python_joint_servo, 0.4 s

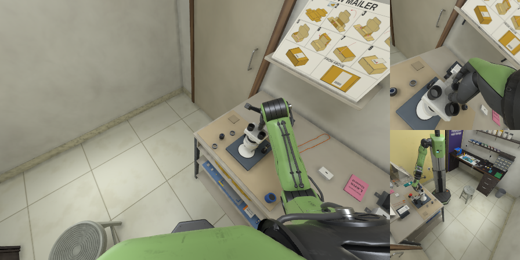R joints 14 26 109 -95 44, 515 -355 260, 0 -1 -100, 72 -70 1, 17, tips 14 25 124, 16 69 125, 6 45 70, -10 41 62. Torso joints 917. Base. Camera 122 -8 822, 57 -6 -82, -11 -99 0
arm.servo_j([0.245, 0.455, 1.898, -1.666, 0.766])
arm.gripper.move(0.017)
arm.move_thumb(0.014, 0.025, 0.124)
arm.move_index(0.016, 0.069, 0.125)
arm.move_middle(0.006, 0.045, 0.070)
arm.move_ring(-0.010, 0.041, 0.062)
torso.move(0.917)
base.move(0.000, 0.000, 0.000)

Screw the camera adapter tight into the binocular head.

arm.servo_j([0.246, 0.455, 1.897, -1.666, 0.766])
arm.gripper.move(0.004)
arm.move_thumb(0.000, 0.035, 0.125)
arm.move_index(0.030, 0.059, 0.125)
arm.move_middle(0.006, 0.045, 0.069)
